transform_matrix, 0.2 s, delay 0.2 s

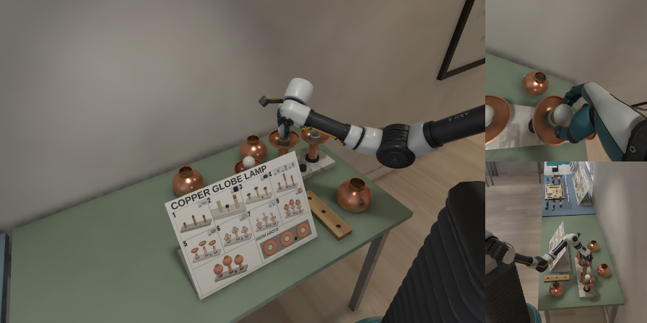R 547 -476 231, -1 0 -100, 31 -95 0, 50, tips 15 14 124, 24 79 125, 6 79 125, -10 40 63, -21 39 56. Base. Camera 467 458 857, 19 -75 -64, -98 -21 -5
matrix: 0.951 0.308 -0.007 0.547 0.308 -0.951 -0.004 -0.476 -0.008 0.002 -1.000 0.231; gripper: 0.050; thumb: 0.015 0.014 0.124; index: 0.024 0.079 0.125; middle: 0.006 0.079 0.125; ring: -0.010 0.040 0.063; little: -0.021 0.039 0.056
base: 0.000 0.000 0.000

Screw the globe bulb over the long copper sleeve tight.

matrix: 0.284 0.959 -0.007 0.548 0.959 -0.284 -0.001 -0.476 -0.003 -0.007 -1.000 0.231; gripper: 0.049; ring: -0.010 0.040 0.065; little: -0.020 0.039 0.058
